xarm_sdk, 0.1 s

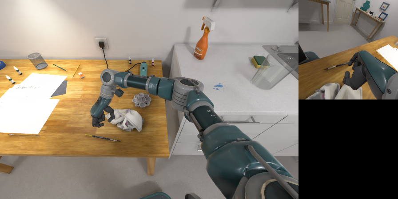R 481 80 67, -29 -9 -95, -34 94 1, 9, tips 17 30 107, 18 65 108, 7 43 74, -10 40 66, -21 39 60. Base. Head -17 50. Camera 128 -24 615, 61 -19 -77, -29 -96 0
arm.set_servo_cartesian([481.0, 79.6, 67.1, 179.2, -17.7, -159.8])
arm.set_gripper_position(80)
arm.move_thumb(17.3, 29.8, 106.6)
arm.move_index(17.7, 64.6, 107.6)
arm.move_middle(6.7, 43.2, 74.2)
arm.move_ring(-10.0, 40.1, 65.9)
arm.move_little(-21.4, 39.0, 59.5)
base.move(0.0, 0.0, 0.0)
head.move(-17.0, 49.9)

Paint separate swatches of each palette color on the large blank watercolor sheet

arm.set_servo_cartesian([475.9, 93.7, 67.0, 179.1, -16.4, -150.0])
arm.set_gripper_position(79)
arm.move_thumb(17.2, 29.8, 106.2)
arm.move_index(17.0, 64.3, 107.6)
arm.move_middle(6.1, 43.2, 74.1)
arm.move_ring(-10.0, 40.1, 66.0)
arm.move_little(-21.2, 39.0, 59.6)
base.move(-0.1, -0.1, 0.0)
